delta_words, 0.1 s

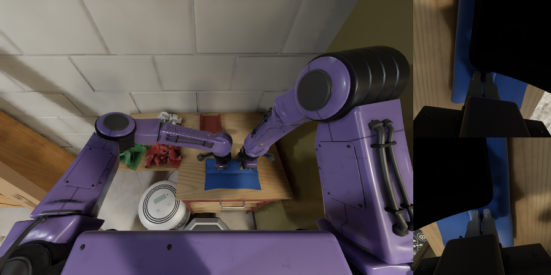R 179 645 286, -5 100 0, 0 0 100, 7. L 67 645 286, 5 100 0, 0 0 -100, 8. Base. Head 0 54. Camera 1530, 0 81 58, 100 0 0

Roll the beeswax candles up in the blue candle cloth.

R right 1 down 1 near 8 tipaway 0 open 1 L down 2 near 8 tipaway 0 open 1 B500500500 E500499
